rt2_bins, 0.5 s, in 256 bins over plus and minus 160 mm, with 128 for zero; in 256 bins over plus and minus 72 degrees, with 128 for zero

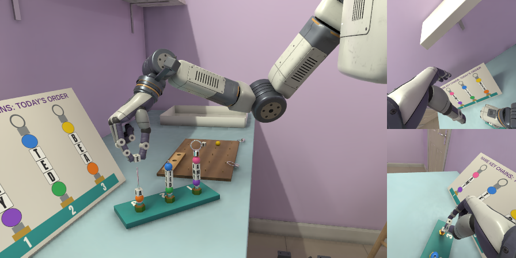R 534 -1 146, -23 26 -94, 73 68 0, 4, tips 15 32 124, 16 57 126, 7 45 65, -10 43 58, -21 41 52. L 625 -19 495, 0 0 -100, -100 0 0, 96, tips 15 12 123, 21 -106 124, 4 -106 125, -13 -107 122, -28 -104 102. Camera 281 565 364, 21 -94 -26, -98 -21 -2

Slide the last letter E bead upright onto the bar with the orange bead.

0 127 129 121 128 129 130 255 128 128 128 128 128 128 128 127 129 128 128 128 128 128 128 128 128 128 128 128 128 0 128 128 128 128 128 128 128 128 128 128 128 128 128 128 128
